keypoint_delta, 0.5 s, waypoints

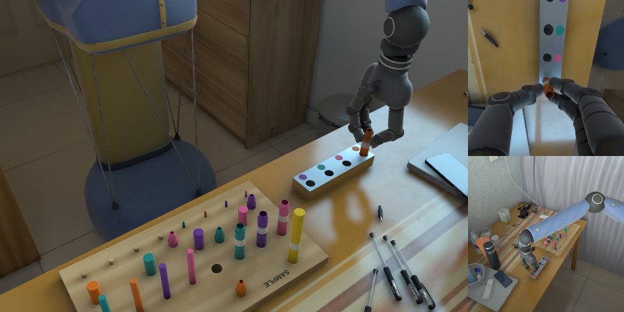R 305 599 795, -4 100 6, -57 -7 82, 7, tips 0 -15 176, 15 14 177, -15 14 177. Base. Camera 686, 0 64 77, 100 0 0

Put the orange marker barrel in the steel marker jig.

R500501501510500485491498513t500491500i500508500m500508500 B500500500
